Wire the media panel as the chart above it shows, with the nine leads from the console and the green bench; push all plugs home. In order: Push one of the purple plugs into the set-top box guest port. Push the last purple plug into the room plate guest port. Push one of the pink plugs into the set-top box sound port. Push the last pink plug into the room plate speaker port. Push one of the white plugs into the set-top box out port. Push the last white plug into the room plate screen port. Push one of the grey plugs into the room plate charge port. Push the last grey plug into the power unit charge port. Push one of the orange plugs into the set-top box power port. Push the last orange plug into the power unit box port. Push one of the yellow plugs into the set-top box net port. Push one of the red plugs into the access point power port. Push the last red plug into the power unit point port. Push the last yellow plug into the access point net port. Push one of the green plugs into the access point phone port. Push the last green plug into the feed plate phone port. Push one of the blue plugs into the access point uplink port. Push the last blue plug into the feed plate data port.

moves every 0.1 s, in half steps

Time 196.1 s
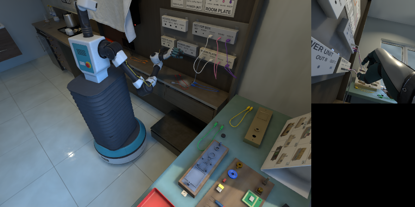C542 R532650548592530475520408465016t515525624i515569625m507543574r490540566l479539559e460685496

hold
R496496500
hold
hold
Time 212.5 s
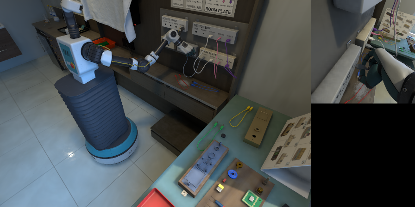C542 R551659560531591529573497431004t516533606i520559609m507545563r490543556l478542551e456658534

R506502517t505519489r500500499
R506502517
hold
hold
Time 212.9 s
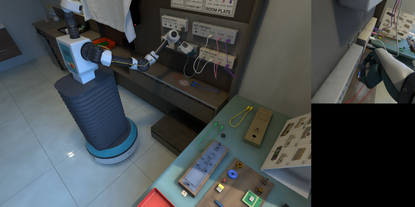C542 R552660561531591528572497431003t516534606i518559609m507545563r490543556l478542551e456657535

R501496512
hold
hold
hold
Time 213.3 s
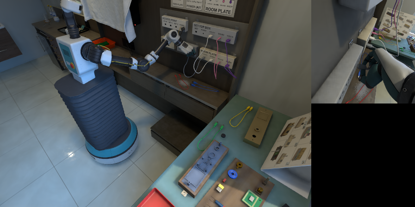C542 R552660561531591529573497431003t516534606i518559609m507545563r490543556l478542551e456657535

hold
hold
hold
R501496512502498498500t506515492i504480487m500500499
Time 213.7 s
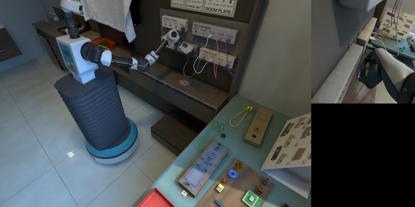C542 R552660561531591529573497431003t516534606i518559609m507545563r490543556l478542551e456657535

Rt506513493i504481488
R501496512504498498500t506512494i504482489
R499496512504500496500t506511495i504483490
R499494510504500496500i503484490
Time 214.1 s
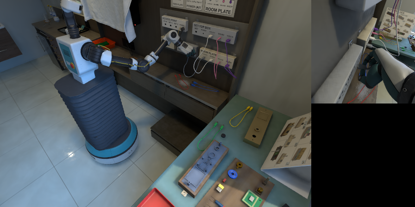C542 R552659561533589531572497431003t517533606i518559609m507545562r490543556l478542551e455658534

R499496510504498496500t505510495
Ri503485491
R499494510504500496500
R499494510504500496500t504509496
